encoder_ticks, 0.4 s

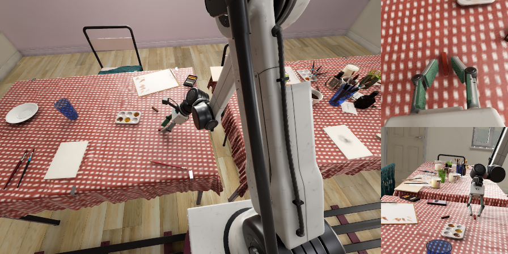R joints -11 43 164 41 81 -80, 545 262 20, 2 67 -75, 100 -4 0, 28. Torso joints 253. Camera 53 190 670, 59 -8 -80, -13 -99 0
1926,2541,3919,2515,2975,1138,28,253

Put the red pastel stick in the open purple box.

1925,2542,3920,2515,2975,1138,7,253
